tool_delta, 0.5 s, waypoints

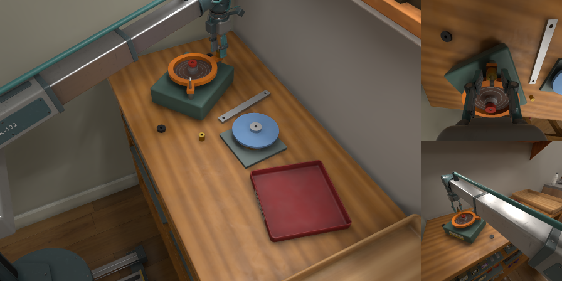R 22 774 1121, 0 100 0, 63 0 -78, 38. Base. Camera 916, -1 75 66, 100 1 0

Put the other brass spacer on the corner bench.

R500500504500500500462 B500500500
